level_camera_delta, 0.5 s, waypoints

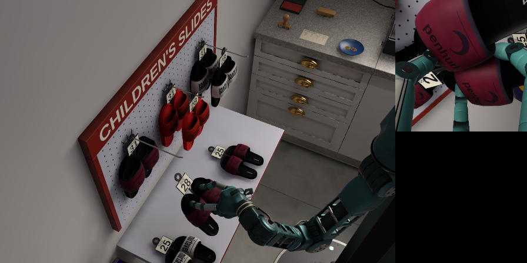R 7 1210 667, -76 52 39, -15 44 -88, 67, tips 0 -37 161, 45 26 154, -32 19 160. Camera 1444, -1 79 62, 100 1 0

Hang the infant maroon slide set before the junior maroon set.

R506362459533499563486t500509499i481488496m506497499
